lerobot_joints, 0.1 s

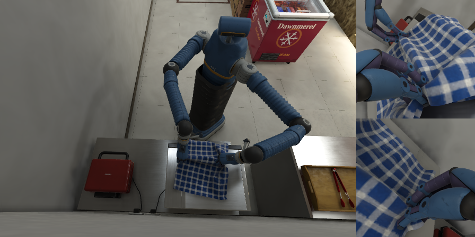R joints 101 -16 -88 48 -98 61 -153, 799 441 1230, 2 2 -100, 75 67 3, 2, tips 16 27 145, 22 44 142, 5 43 143, -11 42 138. L joints 96 82 -77 96 110 -75 -29, 638 611 1249, 1 1 -100, -72 69 0, 0, tips 11 -37 144, 25 -46 143, 3 -50 146, -11 -43 138. Torso joints 457. Camera 1007 640 2267, -30 -37 -88, -77 64 0
{"right_j1.pos": 101.0, "right_j2.pos": -16.2, "right_j3.pos": -88.1, "right_j4.pos": 48.3, "right_j5.pos": -98.1, "right_j6.pos": 60.5, "right_j7.pos": -153.1, "right_grip.pos": 2, "right_thumb_x.pos": 15.7, "right_thumb_y.pos": 26.7, "right_thumb_z.pos": 145.0, "right_index_x.pos": 22.1, "right_index_y.pos": 44.2, "right_index_z.pos": 142.2, "right_middle_x.pos": 4.7, "right_middle_y.pos": 42.8, "right_middle_z.pos": 142.8, "right_ring_x.pos": -10.5, "right_ring_y.pos": 42.0, "right_ring_z.pos": 137.8, "left_j1.pos": 95.9, "left_j2.pos": 81.8, "left_j3.pos": -77.0, "left_j4.pos": 96.0, "left_j5.pos": 109.5, "left_j6.pos": -75.5, "left_j7.pos": -29.1, "left_grip.pos": 0, "left_thumb_x.pos": 11.3, "left_thumb_y.pos": -37.1, "left_thumb_z.pos": 143.7, "left_index_x.pos": 25.4, "left_index_y.pos": -46.5, "left_index_z.pos": 143.1, "left_middle_x.pos": 2.8, "left_middle_y.pos": -49.7, "left_middle_z.pos": 146.0, "left_ring_x.pos": -10.7, "left_ring_y.pos": -43.4, "left_ring_z.pos": 138.2, "t1.pos": 456.8}

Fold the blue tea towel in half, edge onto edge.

{"right_j1.pos": 103.6, "right_j2.pos": -13.0, "right_j3.pos": -87.3, "right_j4.pos": 53.7, "right_j5.pos": -99.8, "right_j6.pos": 58.5, "right_j7.pos": -149.3, "right_grip.pos": 0, "right_thumb_x.pos": 17.3, "right_thumb_y.pos": 60.1, "right_thumb_z.pos": 140.6, "right_index_x.pos": 18.2, "right_index_y.pos": 26.8, "right_index_z.pos": 133.1, "right_middle_x.pos": 5.1, "right_middle_y.pos": 33.1, "right_middle_z.pos": 136.7, "right_ring_x.pos": -10.4, "right_ring_y.pos": 42.1, "right_ring_z.pos": 137.1, "left_j1.pos": 97.8, "left_j2.pos": 81.1, "left_j3.pos": -74.9, "left_j4.pos": 96.9, "left_j5.pos": 107.9, "left_j6.pos": -78.4, "left_j7.pos": -27.0, "left_grip.pos": 0, "left_thumb_x.pos": 17.8, "left_thumb_y.pos": -70.4, "left_thumb_z.pos": 136.4, "left_index_x.pos": 18.6, "left_index_y.pos": -29.1, "left_index_z.pos": 133.7, "left_middle_x.pos": 5.0, "left_middle_y.pos": -32.5, "left_middle_z.pos": 136.4, "left_ring_x.pos": -10.4, "left_ring_y.pos": -41.6, "left_ring_z.pos": 137.2, "t1.pos": 457.0}
